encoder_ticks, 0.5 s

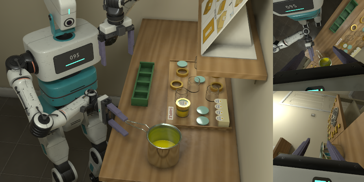R joints 70 11 -105 116 -24 -107 8, 512 14 176, 100 3 0, 0 0 -100, 76. L joints 154 20 -114 83 -33 102 -124, 360 96 417, 0 0 -100, 0 100 0, 128. Torso joints 370. Base. Camera 1497 -656 1290, -63 47 -61, 61 80 -1
2840,2172,853,3369,1771,826,2133,76,3798,2275,752,2994,1677,3206,638,128,370,0,0,2048

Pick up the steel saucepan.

2789,2077,842,3218,1752,858,2162,44,3798,2276,752,2995,1677,3204,638,128,371,0,0,2048
